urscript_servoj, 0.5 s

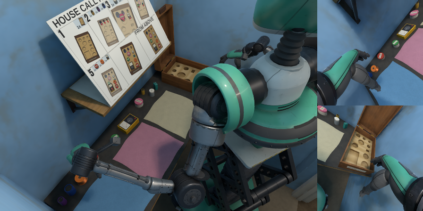R joints -2 26 -4 139 27 -89 6, 379 -181 168, -1 0 -100, 94 34 -1, 96, tips 15 -12 123, 21 106 124, 4 106 125, -13 107 122, -28 104 102. L joints -23 22 84 113 63 -97 -36, 147 620 203, 0 0 -100, -97 -24 0, 96, tips 15 12 123, 21 -106 124, 4 -106 125, -13 -107 122, -28 -104 102. Torso joints 297. Base. Camera -273 527 912, 60 -26 -76, -42 -91 -3
servoj([-0.0418, 0.4486, -0.0734, 2.4302, 0.4713, -1.5606, 0.1018]) # right
rq_move(0) # right
set_thumb([0.015, -0.012, 0.123]) # right
set_index([0.021, 0.106, 0.124]) # right
set_middle([0.004, 0.106, 0.125]) # right
set_ring([-0.013, 0.107, 0.122]) # right
set_little([-0.028, 0.104, 0.102]) # right
servoj([-0.4064, 0.3896, 1.4580, 1.9690, 1.0970, -1.6918, -0.6290]) # left
rq_move(0) # left
set_thumb([0.015, 0.012, 0.123]) # left
set_index([0.021, -0.106, 0.124]) # left
set_middle([0.004, -0.106, 0.125]) # left
set_ring([-0.013, -0.107, 0.122]) # left
set_little([-0.028, -0.104, 0.102]) # left
set_torso([0.297])
set_base([0.000, 0.000, 0.0000])

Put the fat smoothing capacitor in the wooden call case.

servoj([-0.0209, 0.5237, -0.0683, 2.4852, 0.5142, -1.5542, 0.1690]) # right
servoj([-0.4229, 0.3895, 1.4954, 1.9739, 1.1553, -1.6797, -0.6266]) # left
set_torso([0.245])
set_base([0.000, 0.000, -0.0001])
